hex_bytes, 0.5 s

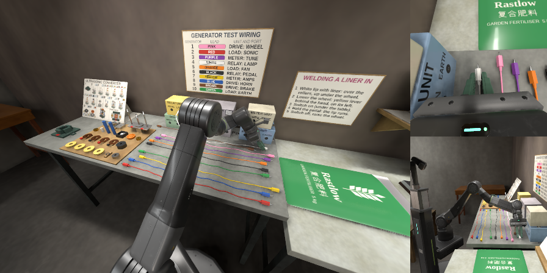R 321 483 597, 60 79 -15, -24 0 -97, 14. Base. Head -42 34. Camera 500, 0 57 82, 100 0 0

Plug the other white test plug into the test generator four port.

7F88C863C8DB7FD6DEFFF800800800800800
